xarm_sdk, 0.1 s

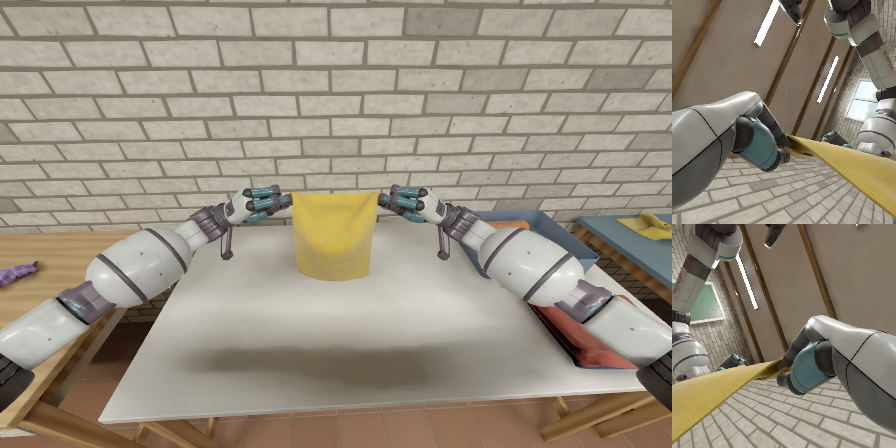R 685 -111 1181, 32 95 -1, -52 18 84, 0, tips 19 47 153, 25 69 154, 9 55 81. L 684 113 1182, 32 -95 -1, 52 18 -83, 0, tips 17 -47 152, 25 -66 154, 9 -56 80. Base. Head 0 38. Camera 174 0 1504, 79 0 -62, 0 -100 0
right.set_servo_cartesian([685.2, -110.9, 1181.4, 90.4, 33.1, 161.8])
right.set_gripper_position(0)
right.move_thumb(19.4, 47.4, 152.5)
right.move_index(24.8, 68.7, 153.7)
right.move_middle(8.6, 55.1, 81.0)
left.set_servo_cartesian([683.7, 112.9, 1182.1, -90.4, 33.6, -161.8])
left.set_gripper_position(0)
left.move_thumb(17.3, -46.9, 152.4)
left.move_index(25.2, -66.0, 154.2)
left.move_middle(8.6, -55.6, 80.5)
base.move(0.0, 0.0, 0.0)
head.move(-0.1, 38.0)

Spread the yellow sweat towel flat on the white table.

right.set_servo_cartesian([685.5, -110.9, 1181.0, 90.4, 33.1, 161.8])
right.move_thumb(22.4, 51.5, 151.5)
right.move_index(25.1, 66.2, 153.0)
right.move_middle(8.6, 55.1, 80.9)
left.set_servo_cartesian([683.9, 112.9, 1182.0, -90.4, 33.6, -161.8])
left.move_thumb(21.8, -51.3, 151.2)
left.move_index(24.9, -62.8, 153.7)
left.move_middle(8.5, -55.6, 80.4)
base.move(0.1, 0.0, 0.0)
